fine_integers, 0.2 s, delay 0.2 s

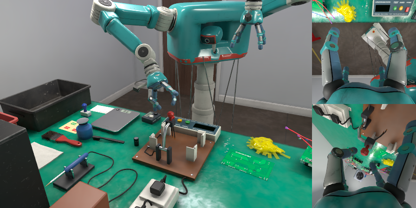R 478 -408 219, 62 17 -76, -26 96 0, 45, tips 0 -29 123, 96 0 109, 0 29 123, -92 0 112. L 416 -36 403, 0 0 -100, 0 -100 0, 126, tips 0 73 123, 73 0 123, 0 -73 123, -73 0 123. Camera 1237 -655 592, -88 24 -42, 28 96 -3
47769,-40813,21913,-3236,24235,1187,4483,0,-2940,12273,9584,0,10855,0,2883,12272,-9223,0,11203,41600,-3559,40346,31411,1,-7,12610,0,7274,12311,7281,0,12307,0,-7281,12308,-7281,0,12308

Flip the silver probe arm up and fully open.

49963,-40233,19149,-3121,24251,1141,3199,0,-2271,12289,9687,0,10851,0,2148,12292,-9625,0,10802,41703,-3559,40262,31412,6,-16,12610,0,7274,12311,7281,0,12307,0,-7281,12308,-7281,0,12308
